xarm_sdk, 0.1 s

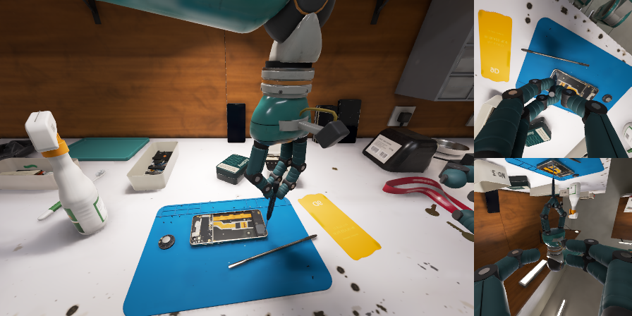R 338 -223 932, 50 87 0, -87 50 -1, 33, tips 0 -26 130, 12 25 131, -12 24 131. L 428 -62 867, 0 0 -100, -49 87 0, 0, tips 0 9 145, 12 -7 147, -12 3 143. Base. Head -1 29. Camera 199 -1 1047, 88 -1 -48, -1 -100 0
right.set_servo_cartesian([338.1, -222.5, 932.1, -107.6, 89.7, -47.6])
right.set_gripper_position(225)
right.move_thumb(0.0, -26.0, 129.7)
right.move_index(11.5, 24.7, 131.1)
right.move_middle(-11.5, 24.5, 130.7)
left.set_servo_cartesian([428.1, -62.2, 866.6, -179.9, 0.2, -150.5])
left.set_gripper_position(0)
left.move_thumb(0.0, 9.1, 145.1)
left.move_index(11.5, -7.0, 146.7)
left.move_middle(-11.5, 3.4, 143.0)
base.move(0.0, 0.0, 0.0)
head.move(-0.6, 28.5)

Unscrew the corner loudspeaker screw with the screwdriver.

right.set_servo_cartesian([338.3, -222.3, 932.0, -107.1, 89.7, -47.0])
right.set_gripper_position(227)
right.move_thumb(0.0, -25.6, 130.0)
right.move_index(11.5, 24.8, 131.0)
right.move_middle(-11.5, 24.9, 130.5)
left.set_servo_cartesian([428.0, -61.6, 863.4, -179.9, 0.2, -150.4])
left.move_thumb(0.0, -2.9, 139.3)
left.move_index(11.5, 10.0, 138.6)
left.move_middle(-11.5, 5.7, 142.0)
base.move(-0.1, -0.1, 0.0)
head.move(-0.6, 28.3)
